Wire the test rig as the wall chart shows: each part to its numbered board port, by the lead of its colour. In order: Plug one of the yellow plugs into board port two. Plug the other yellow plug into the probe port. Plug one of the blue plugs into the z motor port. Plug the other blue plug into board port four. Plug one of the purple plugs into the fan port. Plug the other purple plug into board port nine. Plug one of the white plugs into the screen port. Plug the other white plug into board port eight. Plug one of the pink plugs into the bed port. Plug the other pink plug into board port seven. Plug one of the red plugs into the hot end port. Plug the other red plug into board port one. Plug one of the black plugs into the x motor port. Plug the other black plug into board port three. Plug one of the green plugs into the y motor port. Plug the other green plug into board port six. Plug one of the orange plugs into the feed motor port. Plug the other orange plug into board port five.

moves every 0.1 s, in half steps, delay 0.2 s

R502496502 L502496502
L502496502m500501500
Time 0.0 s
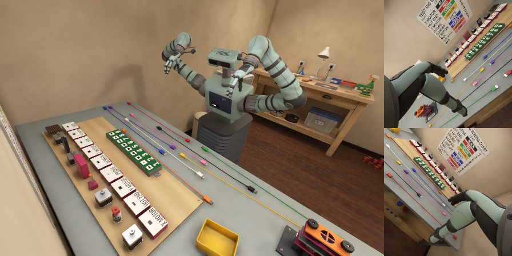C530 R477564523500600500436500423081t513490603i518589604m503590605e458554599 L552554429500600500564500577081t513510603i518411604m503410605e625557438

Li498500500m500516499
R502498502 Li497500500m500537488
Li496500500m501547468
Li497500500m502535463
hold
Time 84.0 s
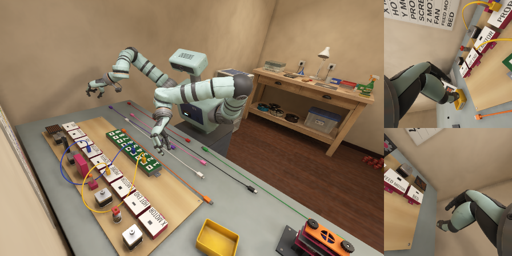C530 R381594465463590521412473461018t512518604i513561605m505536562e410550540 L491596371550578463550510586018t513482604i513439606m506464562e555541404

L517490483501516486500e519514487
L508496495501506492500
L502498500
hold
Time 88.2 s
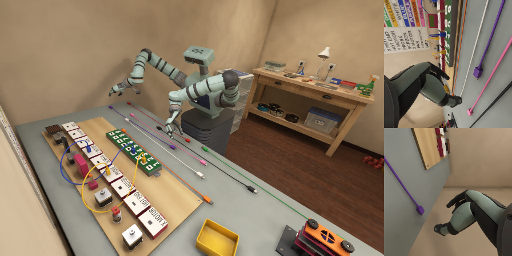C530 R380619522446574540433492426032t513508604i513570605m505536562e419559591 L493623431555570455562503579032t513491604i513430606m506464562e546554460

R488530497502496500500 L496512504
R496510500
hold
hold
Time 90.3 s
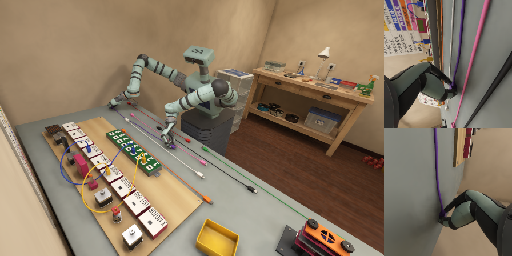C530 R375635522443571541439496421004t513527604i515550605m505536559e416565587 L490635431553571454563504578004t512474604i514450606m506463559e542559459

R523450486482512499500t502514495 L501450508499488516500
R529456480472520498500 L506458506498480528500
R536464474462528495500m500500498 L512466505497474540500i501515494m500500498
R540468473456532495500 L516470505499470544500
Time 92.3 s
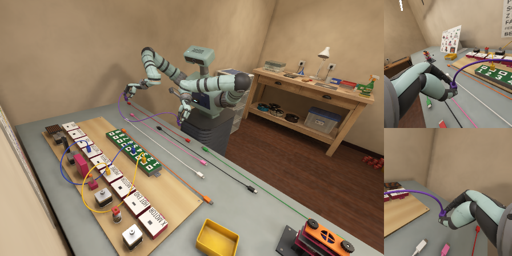C530 R415602493459581458415483550004t513527604i513550605m505537553e431550566 L497602440463581455438515577005t513473604i514450606m506462553e566549458

R523484486476516498500e520492475 L507484509498482524500
R512490495486510499500
L502496502500498502500
R502498502
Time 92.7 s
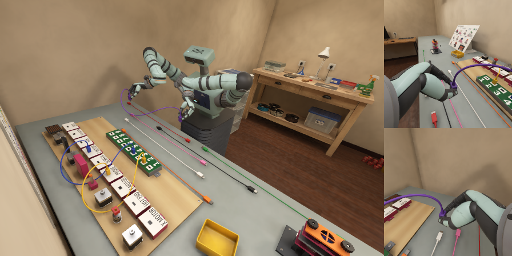C530 R421598489453570447425500566004t513527604i513550605m505537553e434549562 L499598441454571446425500566005t513473604i514450606m506462553e567549457

L500496502500500500500
L502496502
hold
R500496504
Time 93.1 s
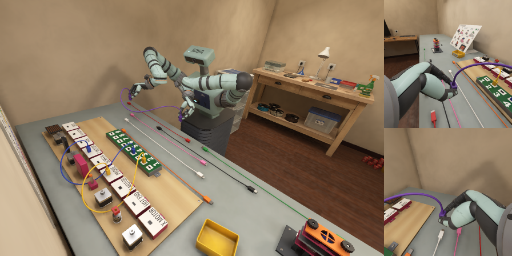C530 R421598489453570447425500566004t513527604i513550605m505537553e434549562 L499598441454571446425500566005t513473604i514450606m506462553e568550457

Lt504485495
R500498504
hold
hold
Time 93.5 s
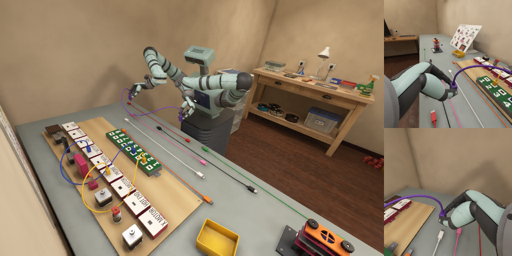C530 R421598489453570447425500566004t513527604i513550605m505537553e434549562 L499598441454571447425500566005t514474604i514450606m506462553e568550457

hold
hold
B503500500
Lt500485495 B510500500
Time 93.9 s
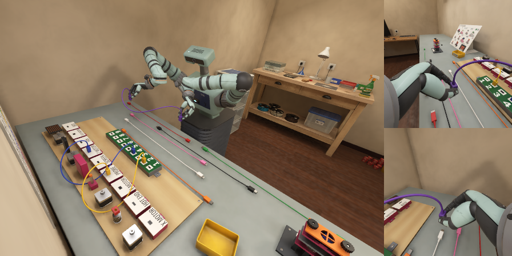C530 R421598489453571447425500566004t513527604i513550605m505537553e434549562 L499598441454571447425500566005t515474604i514450606m506462553e568550457

B521500500
B532501500
B541501500
B547501500
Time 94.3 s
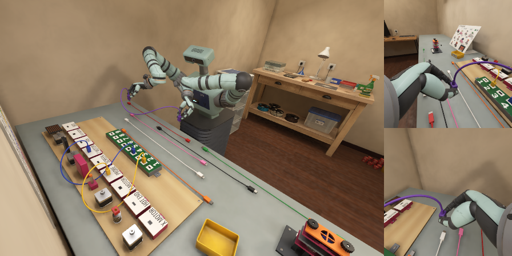C530 R417598485453570447425500566004t513527604i513550605m505537553e428549555 L495597437453570446425500566005t515473604i514450606m506462553e562550451

B552501500
B555501500
B555501501
B552501501
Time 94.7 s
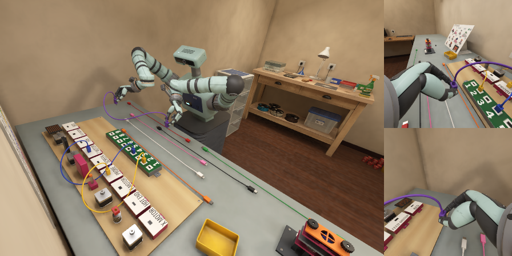C530 R403598467453571447425500566004t513527604i513550605m505537553e414549538 L481598419454571447425500566005t514473604i514450606m506462553e547550433

B548501500
B541501500
B532501500
B522500500
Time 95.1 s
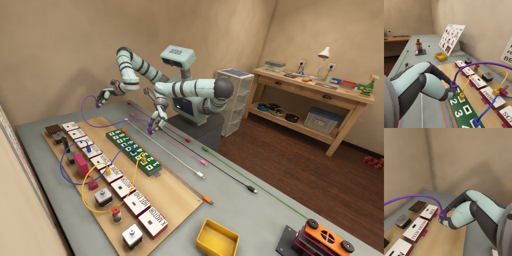C530 R388599450453571447425500566004t513527604i513550605m505537553e400549522 L466598402454571447424500566005t514473604i514450606m506462553e534549417

B511500500
hold
hold
hold
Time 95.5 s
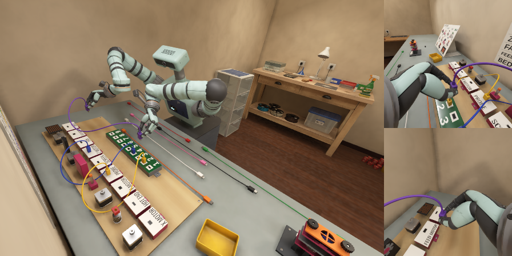C530 R383599443453571447425500566004t513527604i513550605m505537553e397548517 L461598396454571447424500565005t514473604i514450606m506462553e531549413

hold
hold
hold
hold
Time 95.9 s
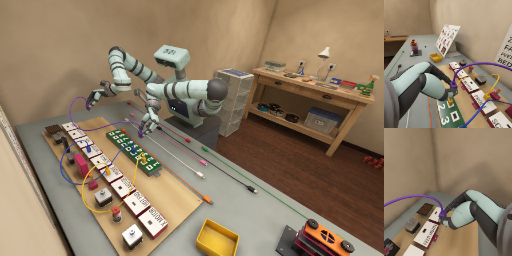C530 R384598444453571447425500566004t513527604i513550605m505537553e397549517 L462598396454571446424500566005t514473604i514450606m506462553e530550412

hold
hold
R500500498 L502498500
R505508480 L511500493
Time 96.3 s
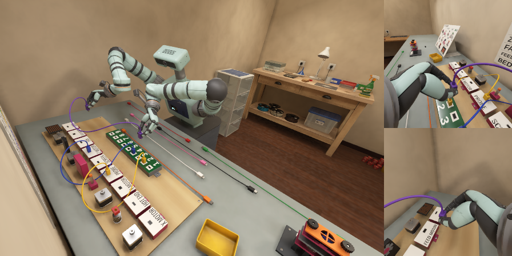C530 R384598444453570447425500566004t513527604i513550605m505537553e397549517 L462598396454571446424500566005t514473604i514450606m506462553e530549412

R513516457 L521500483
R521526429e533526426 L536502472
R524536411500500502500e548534411 L544504465
R522542411e546550411 L549504461
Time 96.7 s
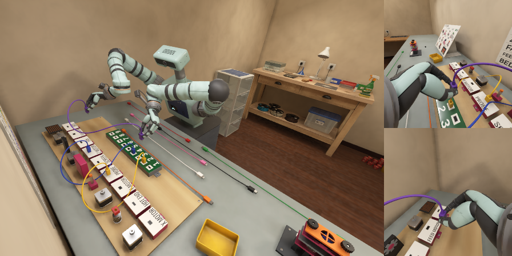C530 R385602437453571447425500566004t513527604i513550605m505537553e401552507 L465599393454571446424500566005t514473604i514450606m506462553e536551411

R515544423500500502500 L546504465
R499544448 L534500476
R488544471 L519498487
R487532487e505528480 L508496497
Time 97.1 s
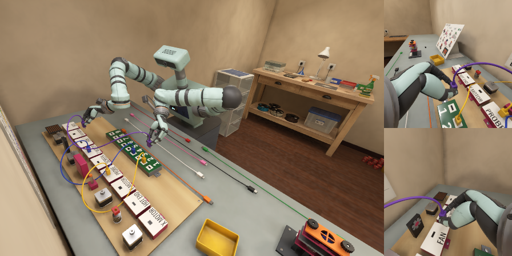C530 R389612418452571448426498567004t513527604i513550605m505537553e410562492 L475600385453571447425500566005t514473604i514450606m506462553e548555410

R492516495e507514488
R498502500e502508494 Lt500486495
R500498502
hold
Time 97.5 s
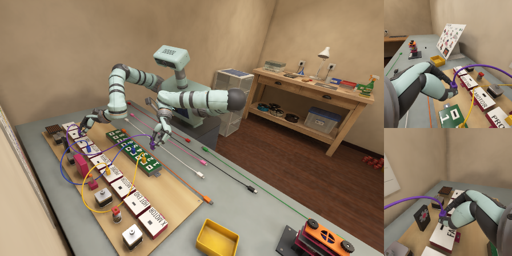C530 R387618415452570448425498567004t513527604i513550605m505537553e411565490 L477600384454571447425500566005t514473604i514450606m506462553e549556410

hold
hold
hold
hold
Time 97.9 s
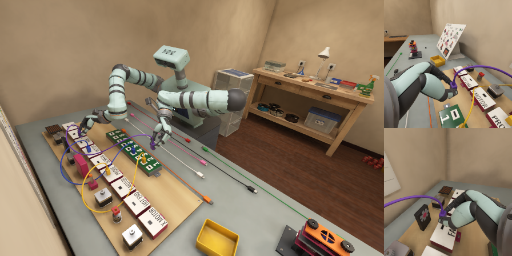C530 R387618415452570448425498566004t513527604i513550605m505537553e411565490 L477600384454571446424500566005t513474604i514450606m506462553e549556410

R500498504 L498496504
hold
hold
hold
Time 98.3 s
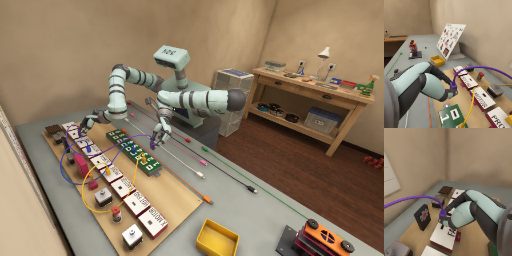C530 R387618415452570448425498566004t513527604i513550605m505537553e411565490 L476600384454571446424500566005t513474604i514450606m506462553e549556410

R498502502498502500500
R496508502
R496514500498502500500
R496516500
R498514502
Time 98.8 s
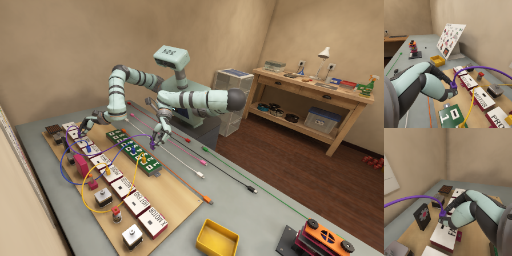C530 R387620414451570448426499567004t513527604i513550605m505537553e410567489 L476600384454571446424500566005t513474604i514450606m506462553e549556410

R500512504
R500508504
R500506504
R500506502
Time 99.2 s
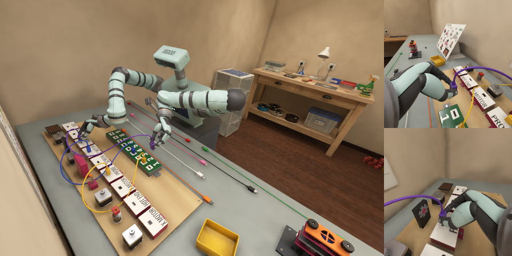C530 R386624414451570447426499567004t513527604i513550605m505537553e410569488 L476600384454571446424500566005t513474604i514450606m506462553e549556410

R500506502
hold
hold
hold
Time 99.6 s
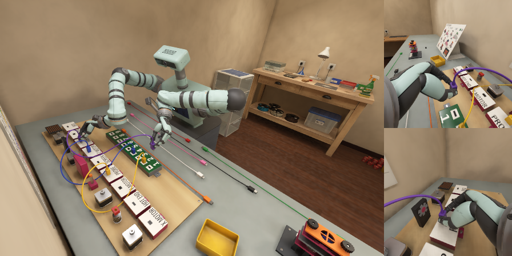C530 R386625414451569447426499567004t514527604i514550605m505537553e410570488 L477600384454571446424500566005t513474604i514450606m506462553e549556410

hold
hold
R498498502511500489500t501522491i503480491m500500501
R498496502522500477500t503531485i506472485
R496496500526500476500t503531484i505471484
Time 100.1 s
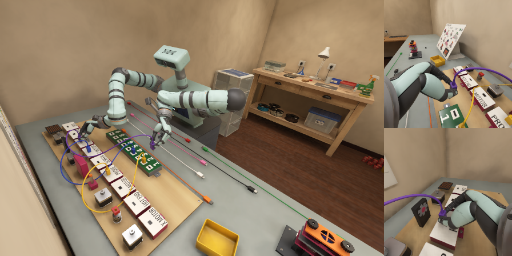C530 R386624414453573450426499567004t514527604i515550605m505537553e410570488 L477600384454571446424500566005t513474604i514450606m506462553e549556410

R496496502528500476500i504471483
R498498502528500474500m500500499
R498502500524500476500t502530485
R498510502515500485500
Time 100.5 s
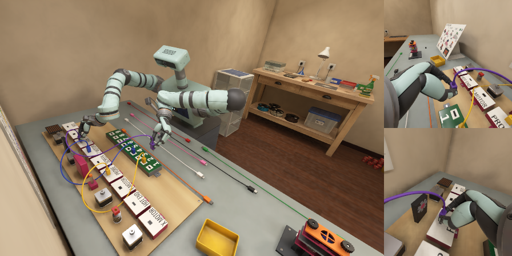C530 R386624414468589467426499568003t515528604i513550605m505537553e414571485 L477600384454571446424500565005t513474604i514450606m506462553e549556410

R500520504
R500528502
R498526502
Lt503486496
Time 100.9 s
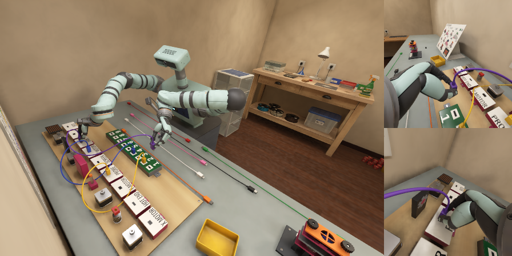C530 R386627414474593473426499567003t515528604i514550605m505537553e416574483 L477600384454571446424500566005t513474604i514450606m506462553e549556410

hold
R496510502
R498504504
R498504504
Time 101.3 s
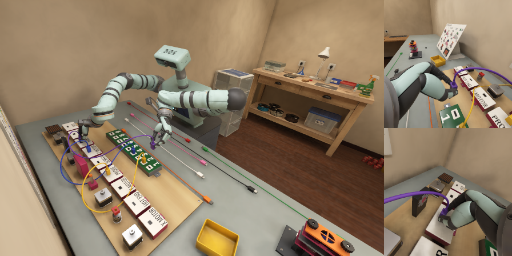C530 R386627414474593473426499567003t515528604i514549604m505537553e416575483 L477600384454571446424500565005t514474604i514451606m506462553e549556410

R498504504
Lt501485495
hold
R498504504t502528487i505473486
R498500504t501521492i504480491
